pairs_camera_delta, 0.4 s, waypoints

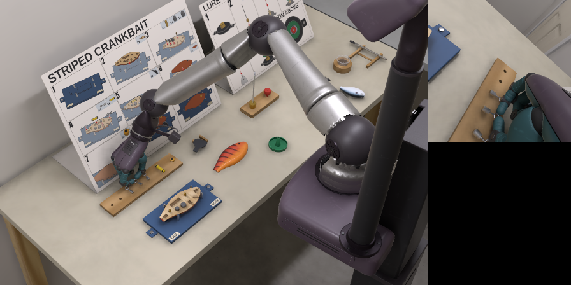R -222 108 1844, 0 69 72, -67 54 -51, 0, tips 18 35 106, 19 54 109, 6 44 65, -10 41 58, -22 41 52. Base. Camera 1408, 1 -70 -71

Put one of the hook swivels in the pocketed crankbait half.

position x=+26 y=-17 z=-23 rotation rx=-0.1 ry=+12.5 rz=+12.6 grip=+1 thumb thumb_x=+1 thumb_y=+4 thumb_z=-2 index index_x=+1 index_y=-4 index_z=-2 middle middle_x=+0 middle_y=+1 middle_z=+0 ring ring_x=+0 ring_y=+0 ring_z=+0 little little_x=+0 little_y=+0 little_z=+0
